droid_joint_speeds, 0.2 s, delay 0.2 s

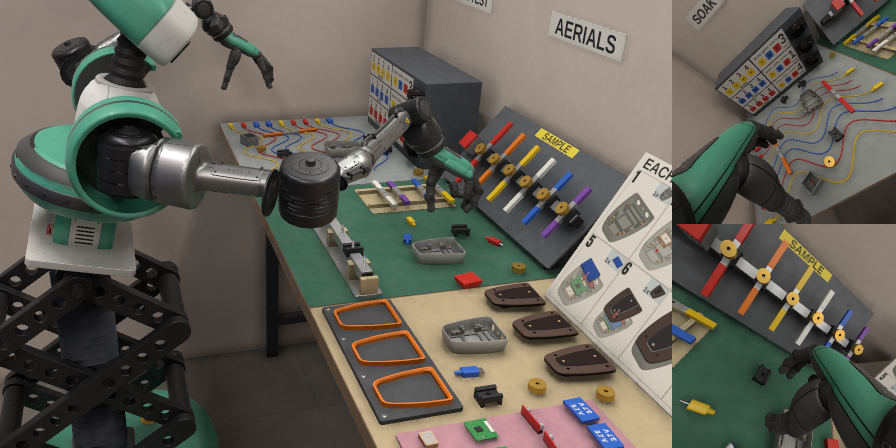R joints 99 31 -77 78 55 -77 54, 693 -133 77, -1 0 -100, 99 -12 -1, 57, tips 15 11 125, 23 82 125, 7 82 126, -10 40 66, -21 39 59. L joints 110 113 -73 115 96 -75 2, 398 502 172, 0 0 -100, -100 0 0, 96, tips 15 12 123, 21 -106 124, 4 -106 125, -13 -107 122, -28 -104 102. Torso joints 157. Base. Camera 64 -1384 670, 27 86 -42, 96 -28 4

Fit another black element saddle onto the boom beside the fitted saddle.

[-0.07, -0.14, -0.02, -0.25, -0.03, 0.10, -0.05, 0.41, 0.000, 0.000, 0.000, 0.000, 0.000, 0.000, 0.000, 0.000, 0.000, 0.000, 0.000, 0.000, 0.000, 0.000, 0.000, 0.00, 0.00, 0.00, 0.00, 0.00, 0.00, 0.00, 0.00, 0.000, 0.000, 0.000, 0.000, 0.000, 0.000, 0.000, 0.000, 0.000, 0.000, 0.000, 0.000, 0.000, 0.000, 0.000, 0.000, 0.000, 0.000, 0.00]
